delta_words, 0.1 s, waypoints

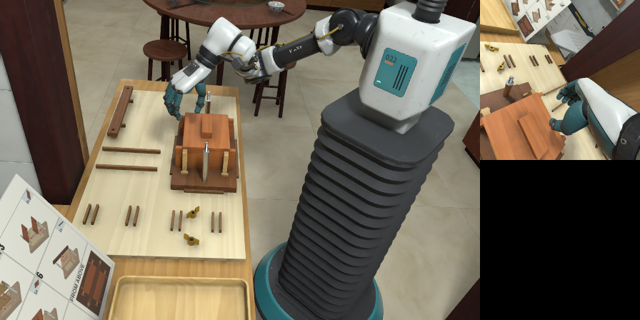R -81 594 918, -1 100 3, -83 1 -56, 44, tips 15 17 124, 21 77 126, 4 76 125, -13 77 122, -27 79 109. Base. Camera 777, 7 63 77, 99 -10 0

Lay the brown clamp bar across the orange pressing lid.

R left 20 down 10 away 11 close 1t500501500i500500500m500499500r500499500l500500500 B500500500
